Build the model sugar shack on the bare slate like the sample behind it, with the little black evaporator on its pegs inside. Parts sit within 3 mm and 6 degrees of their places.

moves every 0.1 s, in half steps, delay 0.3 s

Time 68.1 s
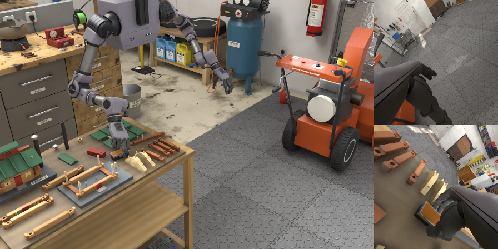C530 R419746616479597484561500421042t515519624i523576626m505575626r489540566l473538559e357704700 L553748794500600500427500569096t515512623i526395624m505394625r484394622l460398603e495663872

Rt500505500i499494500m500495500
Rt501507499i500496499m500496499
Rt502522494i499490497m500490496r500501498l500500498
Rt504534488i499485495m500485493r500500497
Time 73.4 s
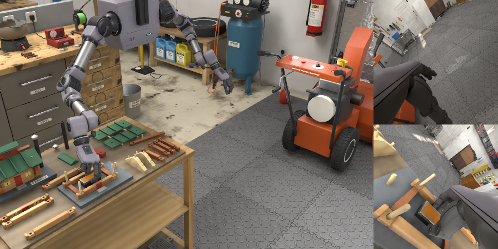C530 R397742563484597480573498432035t514522624i523572626m505572625r488543556l472540551e357684663 L553748794500600500427500569096t515512623i526395624m505394625r484394622l460398603e495663872

R500490500i500498500m500498500r500499506l500499505
R500472500i500498500l500500504
R502462504500496500500
R508466512500488502500t500501500
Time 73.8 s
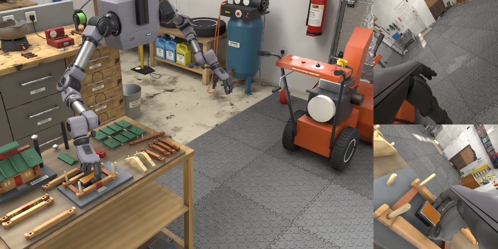C530 R397742563484597480573498432046t514516624i523577625m505578625r489540561l473538555e357684663 L553748794500600500427500569096t515512623i526395624m505394625r484394622l460398603e495663872

R519468525502478504500r500500501
R533462543502470504500
R546456557500466504500t500503500i500497500m500497500
R554458568502462504500t500506500i499493500m500494500
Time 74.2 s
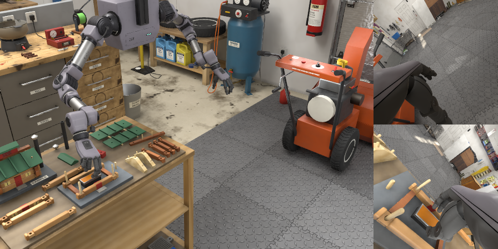C530 R398736564484597480576499435043t515517624i523575625m505576625r489540565l473538559e353680662 L552748794500600500427500569096t515512623i526395624m505394625r484394622l460398603e495663872

R562466574502462504500t500509500i499490500m500491500
R568472576502462504500t500504500i500495500m500496500
R572480578502462502500t500503500i500496500m500495500
R573486580500462502500t500503500
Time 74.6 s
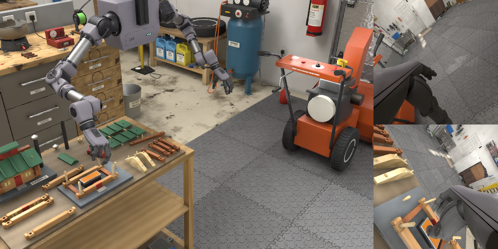C530 R407727575486596477589502455038t515520624i523573625m505573625r489540566l473538559e345674662 L552748794500600500427500569096t515512623i526395624m505394625r484394622l460398603e495663872

R575492580500462502500
R577496580500462504500t501501500i500498500
R576502578500464504500t501508498i500495499m500496499r500500498l500500499
R576508578500464502500t500499500i500499500m500501500r500501500l500500501
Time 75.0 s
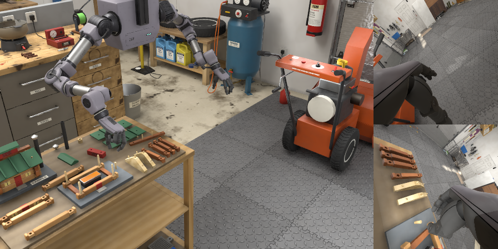C530 R422722592490596473598505481025t515526624i522566625m505566625r489540566l473538559e345676664 L553748794500600500427500569096t515512623i526395624m505394625r484394622l460398603e495663872

R576514578498462502500t500505499i500498499m500498499r500500499l500500499
R574518576498462502500t500498501i500503500m500501500r500500501l500500501
R572520572498462502500t500499501m500500501
R572524570498462502500m500501501
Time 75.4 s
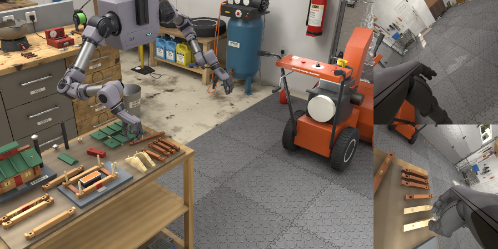C530 R438723608496595471599507508017t515531623i522562625m505564625r489540565l473538559e357690670 L553748794500600500427500569096t515512623i526395624m505394625r484394622l460398603e495663872

R568528566498464502500
R564532562498464500500
R558534556496462500500
R552536550496464500500
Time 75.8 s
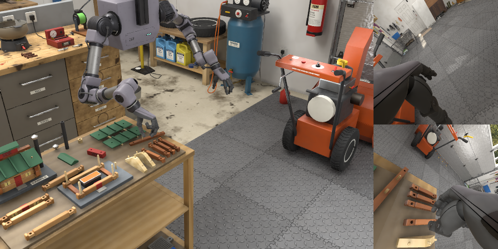C530 R452726622502595468594509533020t515529624i522565625m505565625r489540566l473538560e378704682 L553748794500600500427500569096t515512623i526395624m505394625r484394622l460398603e495663872

R543532541496468500500
R531528529496472500500
R519524517498480500500
R510522510498486500500
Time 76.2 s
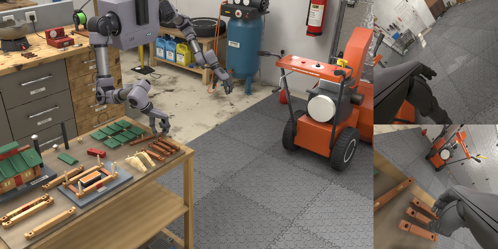C530 R466733635511594468582510557021t515529624i522565625m505565625r489540566l473538560e395709693 L553748794500600500427500569096t515512623i526395624m505394625r484394622l460398603e495663872

R504518504498492500500
R502510502
R500504500
hold
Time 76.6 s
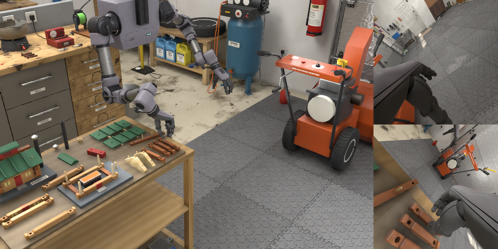C530 R472739641516593468570512571021t515529624i522565625m505565625r489540566l473538560e402709697 L553748794500600500427500569096t515512623i526395624m505394625r484394622l460398603e495663872

hold
hold
R498508500
R498516500500502500500
R498518500
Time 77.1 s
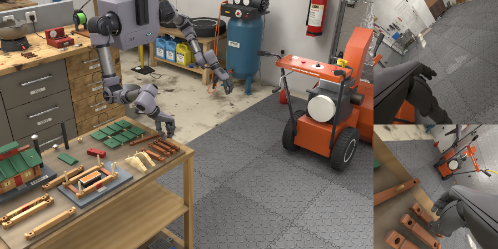C530 R473741641517593468568512572021t515529624i522565625m505565625r489540566l473538560e402709698 L553748794500600500427500569096t515512623i526395624m505394625r484394622l460398603e495663872

R500516500
R500514500
R500510500
R502506502
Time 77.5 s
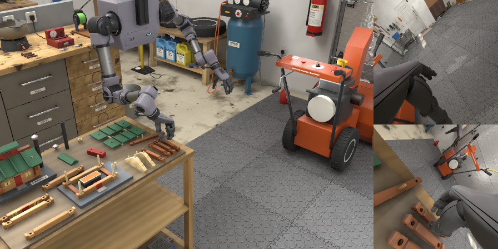C530 R472744641517593468569512572021t515529624i522565625m505565625r489540566l473538560e401710698 L553748794500600500427500569096t515512623i526395624m505394625r484394622l460398603e495663872

R504506506
R504510506
R504516504
R502512502
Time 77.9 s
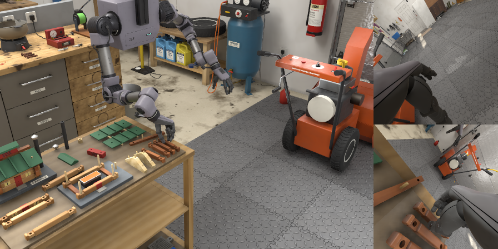C530 R472746641517593468569512572021t515529624i522565625m505565625r489540566l473538560e401710699 L552748794500600500427500569096t515512623i526395624m505394625r484394622l460398603e495663872

hold
hold
Rt500504500i500498501m500496500
Rt500506500i500497501m500495500
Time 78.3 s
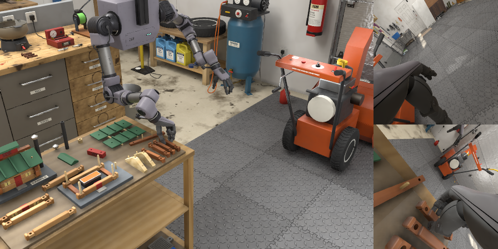C530 R473748642517593468569512572021t515529625i522565625m505565625r489540566l473538560e402710700 L553748794500600500427500569096t515512623i526395624m505394625r484394622l460398603e495663872

Ri500496500m500495500
Rt500501500i500496500m500499500
Rt501514496i499493498m500494497r500500499l500500499
Rt503526489i499487495m500488494r500500497l500500497
R500492500t505537481i499482492m500483490
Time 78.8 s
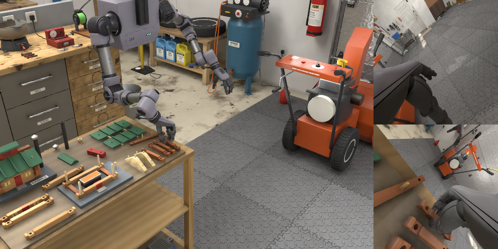C530 R473748642517593468569512572016t515532625i522563626m505561626r489540566l473538560e402710700 L553748794500600500427500569096t515512623i526395624m505394625r484394622l460398603e495663872

R498476498t505537480i498481491m500482490r500500497
R486460490t505537481i498479492m500480490r500500497l500500498
R467450479502500500500l500500498
R447450464i498479492r500500497l500500498
